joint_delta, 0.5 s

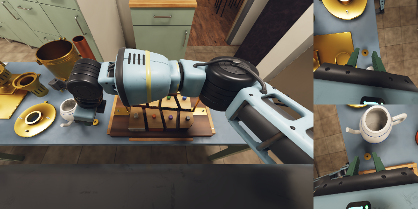R joints 113 -12 -89 82 79 -67 4, 401 242 804, -1 41 -91, 100 1 -1, 39. L joints 126 76 -110 41 117 -100 -147, 383 692 803, -14 -39 -91, -94 35 -1, 38. Torso joints 314. Base. Head 0 58. Camera 211 0 1199, 52 0 -85, 0 -100 0

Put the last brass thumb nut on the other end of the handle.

R476500483489482517492500 L501501500501499501501500 B500500500 E500500
